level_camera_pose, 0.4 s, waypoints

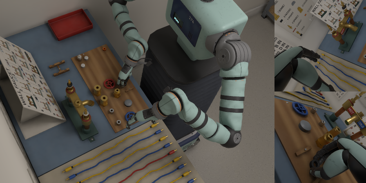R 70 1444 904, 0 100 0, -64 0 -77, 15, tips 12 21 105, 20 49 106, 5 48 105. L 129 1213 583, 0 100 0, 98 0 17, 81, tips 13 10 103, 18 -89 104, 3 -90 105. Base. Camera 1458, 8 86 51, 100 -9 0
R518861476500600500436500423015t500500500i500500500m500500500 L532803396500600500598500517081t500500500i500500500m500500500 B500500500

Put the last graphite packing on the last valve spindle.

R515849473500600500438500422000t501510498i499494498m500494498
